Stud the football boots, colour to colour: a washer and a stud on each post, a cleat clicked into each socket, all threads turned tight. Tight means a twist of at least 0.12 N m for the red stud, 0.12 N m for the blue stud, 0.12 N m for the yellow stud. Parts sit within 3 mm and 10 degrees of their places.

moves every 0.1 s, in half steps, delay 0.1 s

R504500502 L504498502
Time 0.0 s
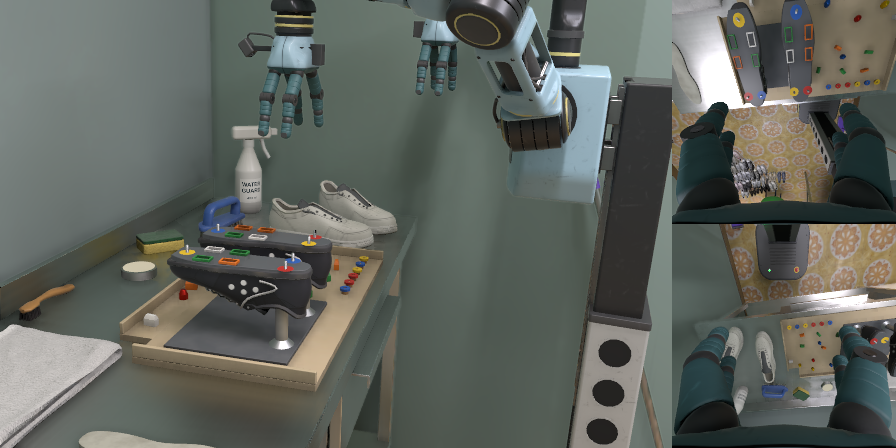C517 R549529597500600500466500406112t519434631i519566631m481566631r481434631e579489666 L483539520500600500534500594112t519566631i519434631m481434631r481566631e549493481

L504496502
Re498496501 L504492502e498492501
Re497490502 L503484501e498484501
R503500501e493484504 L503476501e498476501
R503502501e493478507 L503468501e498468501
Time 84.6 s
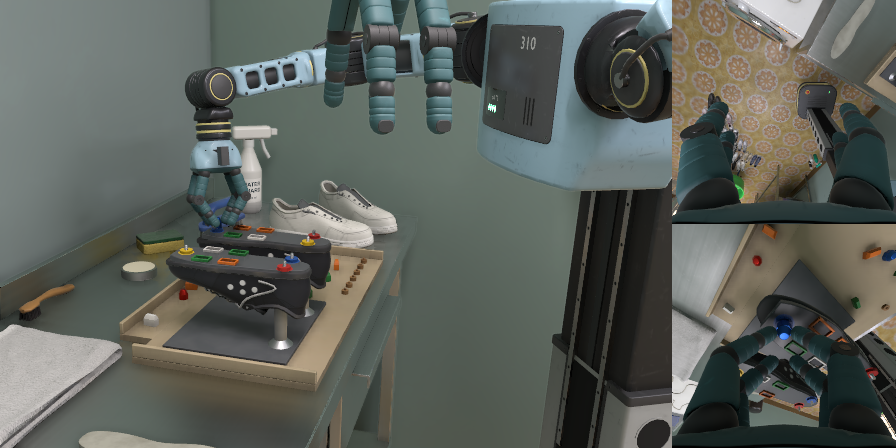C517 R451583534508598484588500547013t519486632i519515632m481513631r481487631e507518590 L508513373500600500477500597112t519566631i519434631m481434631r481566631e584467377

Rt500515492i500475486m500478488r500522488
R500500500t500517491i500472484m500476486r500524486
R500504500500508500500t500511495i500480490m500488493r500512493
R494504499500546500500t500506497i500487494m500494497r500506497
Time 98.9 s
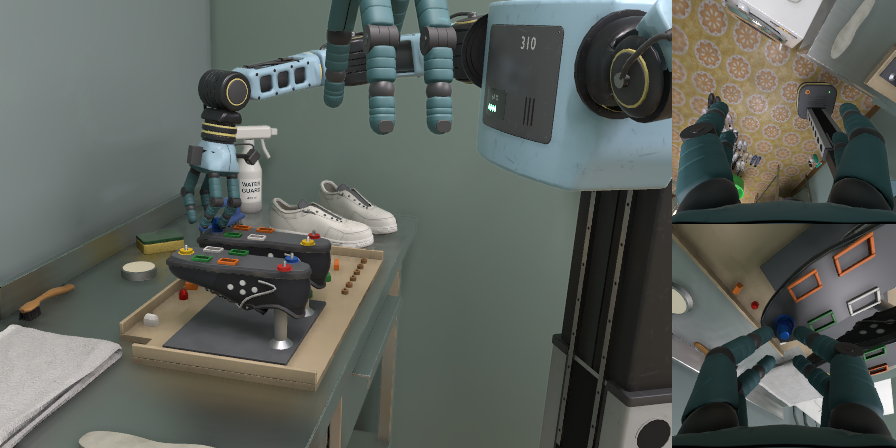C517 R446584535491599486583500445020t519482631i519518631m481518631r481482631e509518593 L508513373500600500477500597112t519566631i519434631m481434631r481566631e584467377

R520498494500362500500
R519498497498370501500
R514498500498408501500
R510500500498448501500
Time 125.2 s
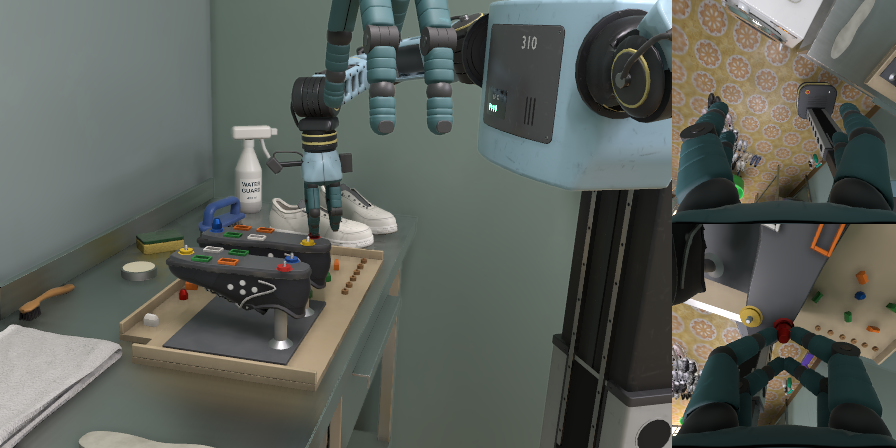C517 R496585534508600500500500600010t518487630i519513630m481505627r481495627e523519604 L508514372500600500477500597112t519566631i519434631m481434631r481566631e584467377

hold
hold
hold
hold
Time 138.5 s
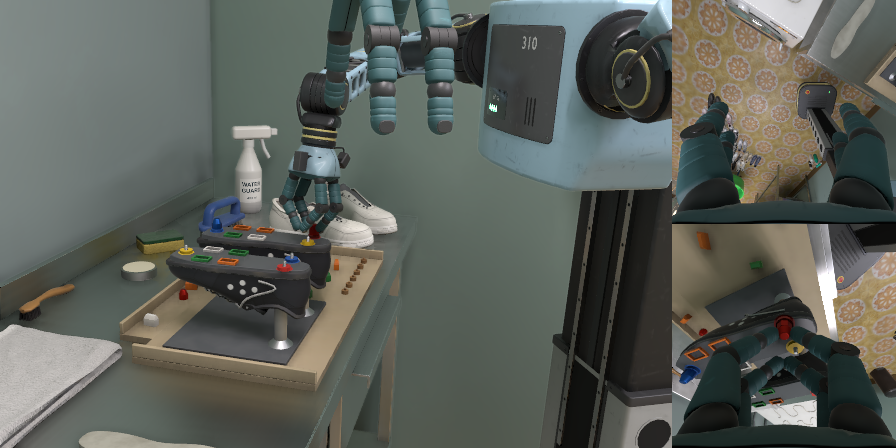C517 R489584531487599489568501427010t518488630i519514631m481507629r481493629e526516606 L508513372500600500477500597112t519566631i519434631m481434631r481566631e584467377

R496504519498644501500e483512490
R499504520498644501500
R503504519498644501500
R508504519500644500500
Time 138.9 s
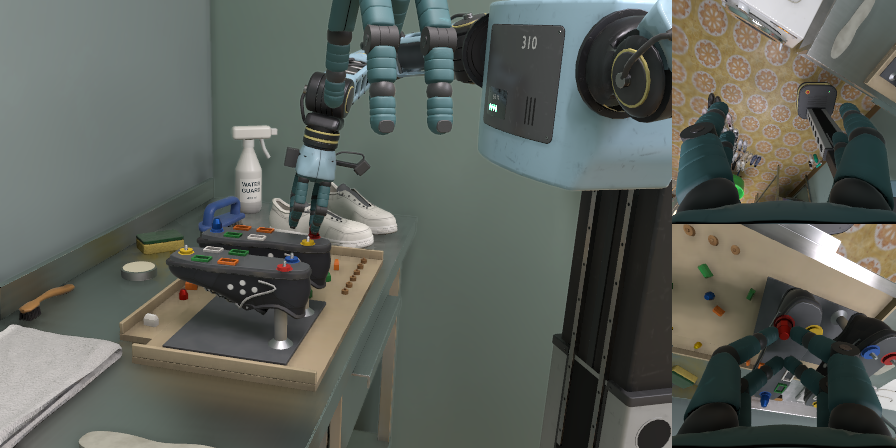C517 R488584534483599501493500400009t518488631i519513631m481507629r481493629e523517604 L508513373500600500477500597112t519566631i519434631m481434631r481566631e584467377

R511504517500644500500
R513504515500644500500
R518504512501644502500
R518504509501644502500e482508488
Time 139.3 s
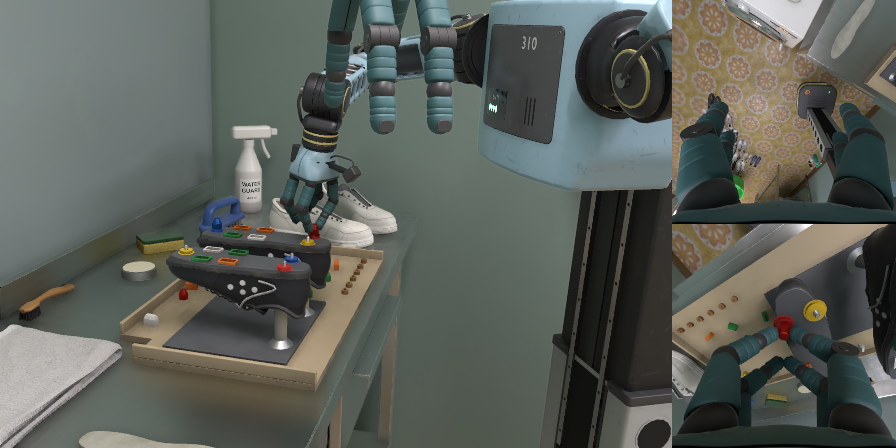C517 R489584537490599513422500437009t518488631i519513631m481507629r481493629e520520601 L508513373500600500477500597112t519566631i519434631m481434631r481566631e584467377

R521504505501644502500
R520504501500644500500
R521504498502644499500
R520504494502644499500
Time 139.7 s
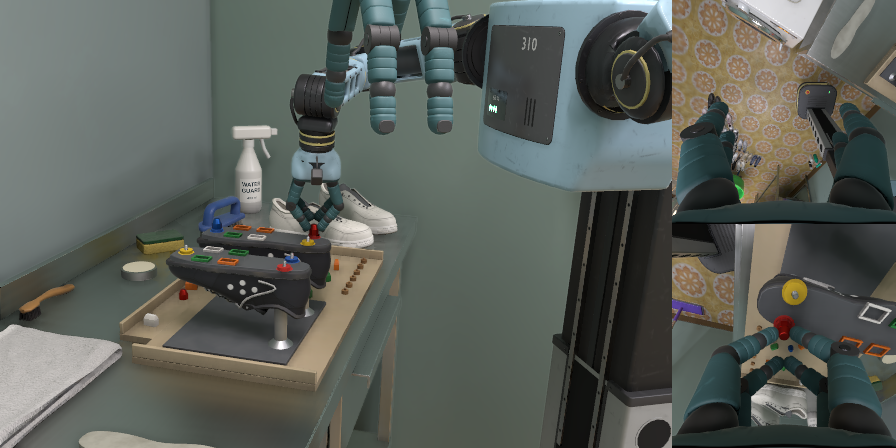C517 R493584538502599516401500515009t518488631i519513631m481507629r481493629e518521600 L508513373500600500477500597112t519566631i519434631m481434631r481566631e584467377

R518504490502644499500
R515504487500642500500
R512504485500642500500
R509504484500644500500e512490511
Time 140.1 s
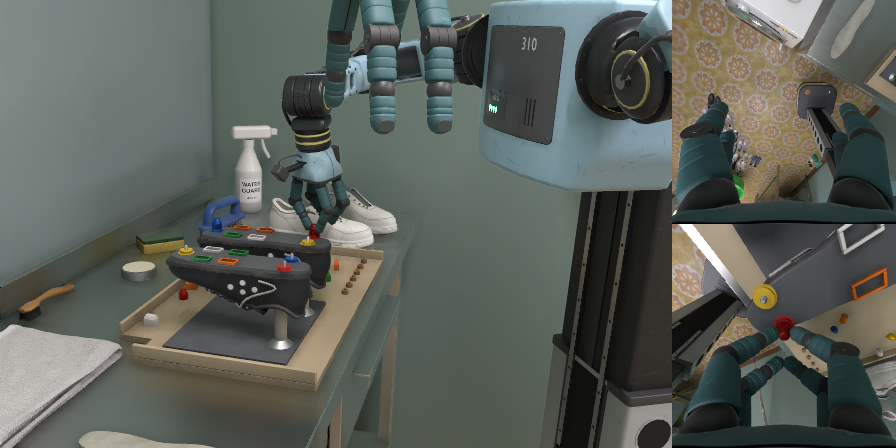C517 R496584536514599510443500582009t518488630i519514631m481507629r481493629e519522601 L508513373500600500477500597112t519566631i519434631m481434631r481566631e584467377

R506504484499636498500e514492510
R504504488499598498500e511492509
R503504493499554498500
hold
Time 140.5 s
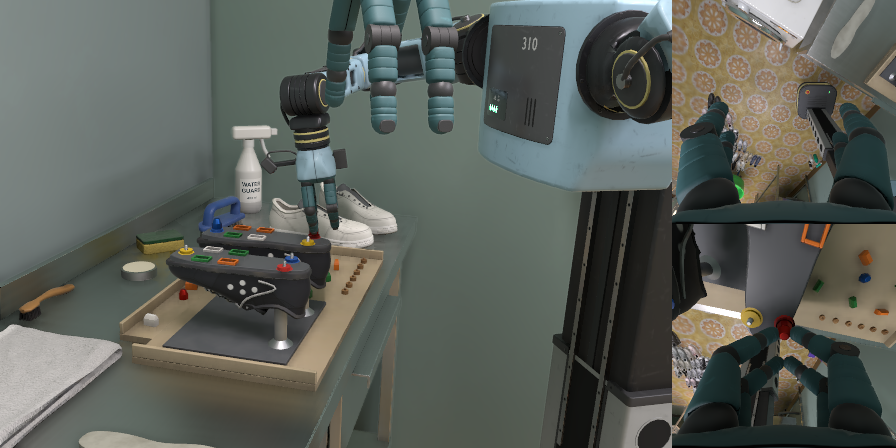C517 R496584533517599498508500600009t518488630i519514631m481507629r481493629e521520602 L508513372500600500477500597112t519566631i519434631m481434631r481566631e584467377

hold
hold
hold
R503502501t500502500i500496499m500499500r500501500
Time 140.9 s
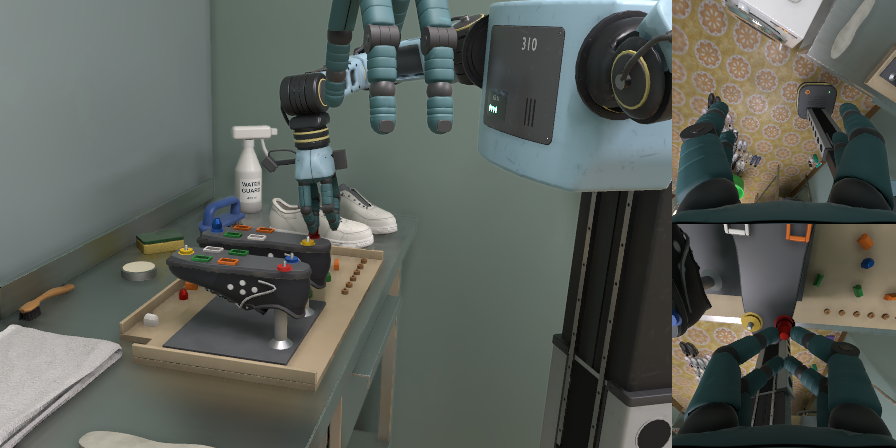C517 R496584533517599497514500599009t518488630i519514631m481507629r481493629e521520602 L508513373500600500477500597112t519566631i519434631m481434631r481566631e584467377

R501502502500492500500t499500500i500499500m500501500r500501500
R502502506502456499500t500498500i500502500m500502500r500498500
R501502512502414499500t500496500i500504500m500504500r500495500
R498502516502384499500
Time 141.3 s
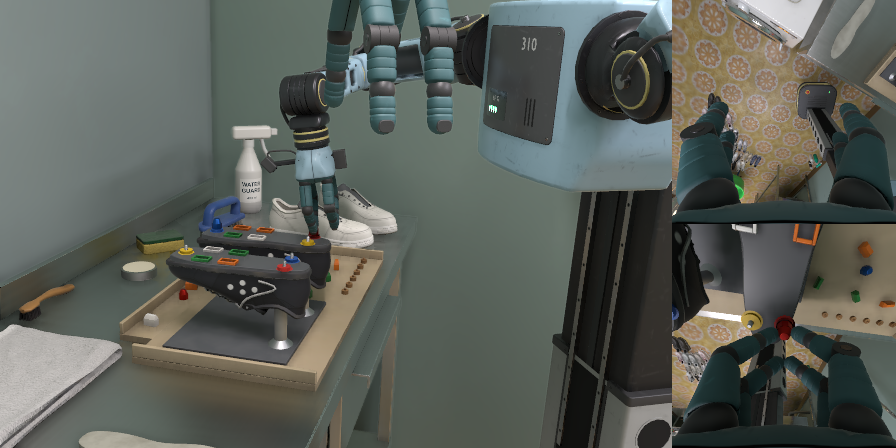C517 R496584534517599501493500600014t518486631i519516631m481509629r481491629e520521602 L508513373500600500477500597112t519566631i519434631m481434631r481566631e584467377

R497500517500370500500r500497500
R494498516500366500500m500504501r500497501
R493498514500364500500t500499500m500505501r500496501
R489498512500364500500m500506501r500495501
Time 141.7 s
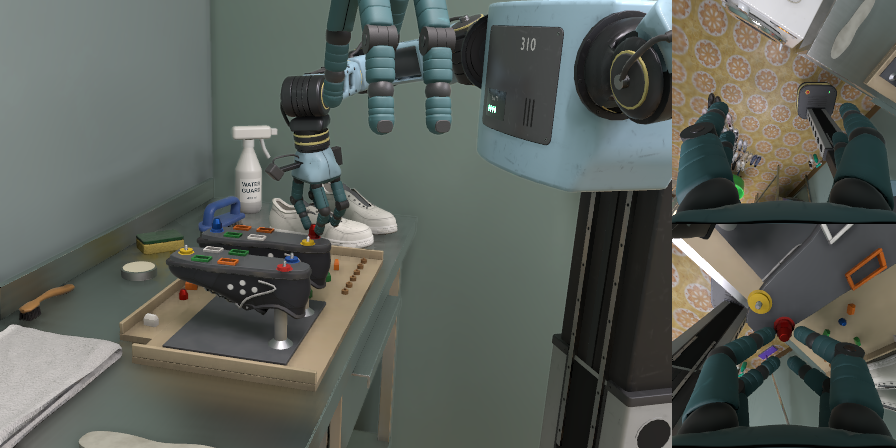C517 R495584537511599513426500567018t518483631i519518631m481513630r481487630e518522600 L508513372500600500477500597112t519566631i519434631m481434631r481566631e584467377

R485498510500364500500r500496501
R485500506500364500500t501499500m500503501r500497501e499490503
R485500503503364501500
R486500500503364501500t500499500
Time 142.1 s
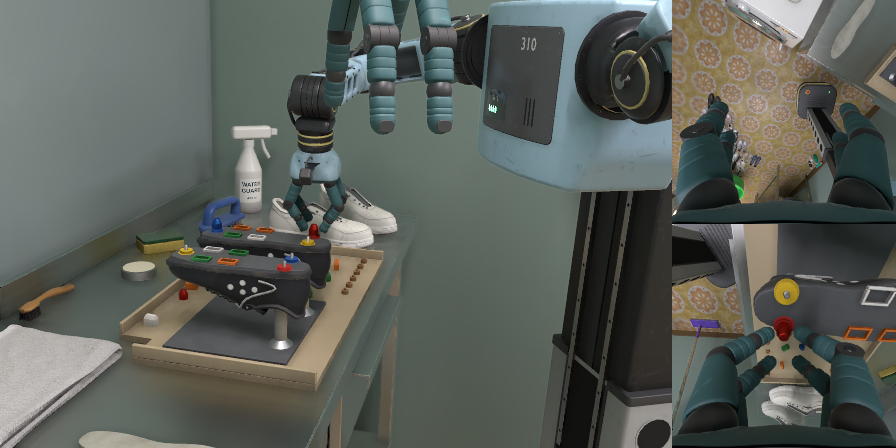C517 R492584538499599517400500495019t519482631i519518631m481517631r481483631e518521600 L508513372500600500477500597112t519566631i519434631m481434631r481566631e584467377

R485498496500364500500
R486498493500364500500
R489498491500364500500
R492500488500366500500
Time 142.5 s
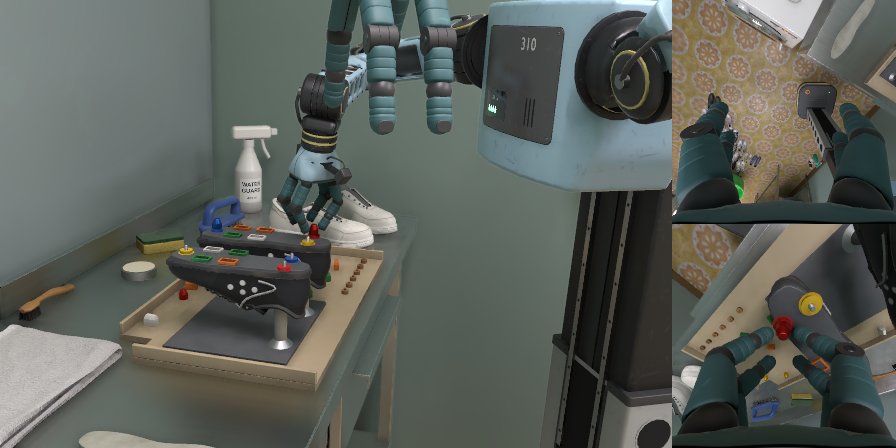C517 R489584537487599511433500426020t518482631i519518631m481518631r481483631e521519602 L508513372500600500477500597112t519566631i519434631m481434631r481566631e584467377

R494500485500366500500
R496500483500364500500
R499498484501370502500
R500498490501408502500
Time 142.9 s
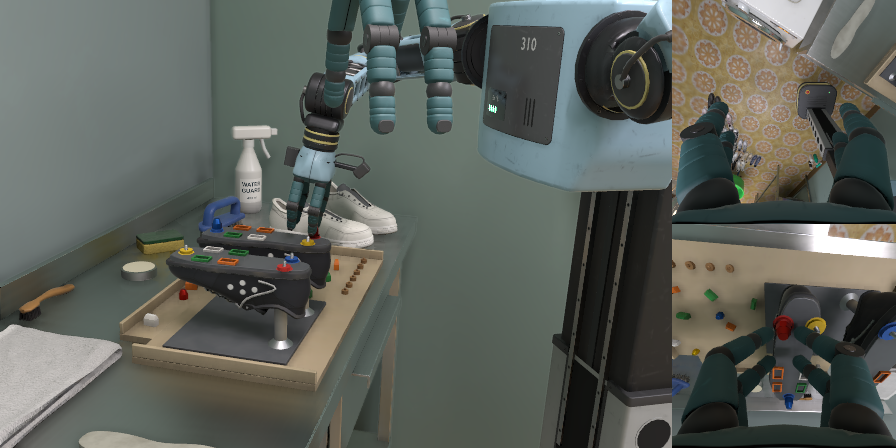C517 R488584534483599499504500400020t518482631i519518631m481518631r481482631e524518605 L508513373500600500477500597112t519566631i519434631m481434631r481566631e584467377

R501498494499450503500
hold
hold
R503500501
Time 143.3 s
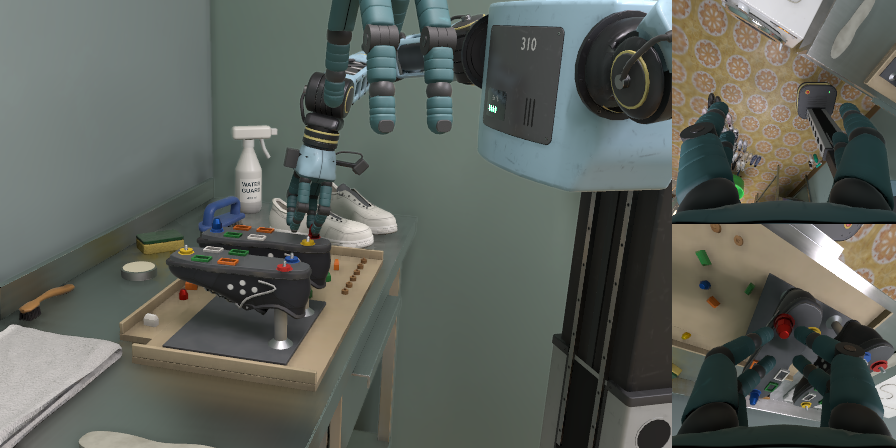C517 R487584533482598495526500403020t518482631i519518631m481518631r481482631e525517605 L508513373500600500477500597112t519566631i519434631m481434631r481566631e584467377

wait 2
R504498502t500505500i500495500m500495500r500504500
R507498503501500497500
Rt500505500r500504500
R504500502t501500500i500499500m500499500r500501500
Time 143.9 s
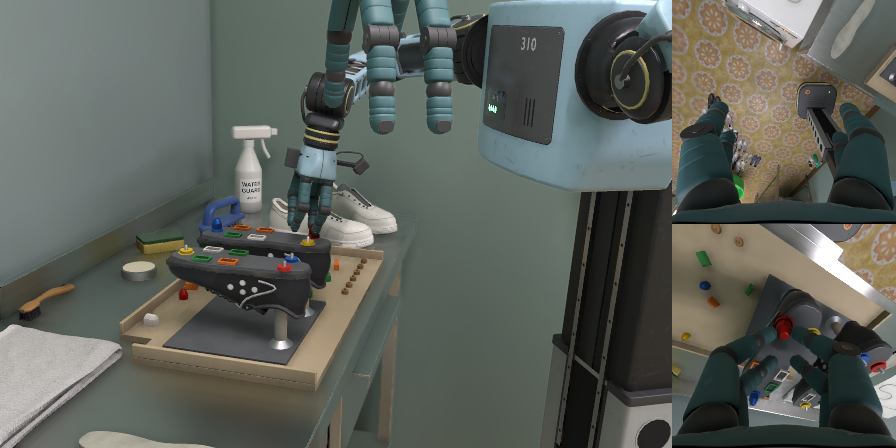C517 R488584533483599496526500403013t518486631i519515631m481513631r481486631e526517605 L508513373500600500477500597112t519566631i519434631m481434631r481566631e584467377

R504502502t500505498i500492497m500493497r500507497
R502504503500508500500t500506498i500490496m500492497r500508497
R503504508500544500500i500491497
R502502513500586500500r500503499e483502490
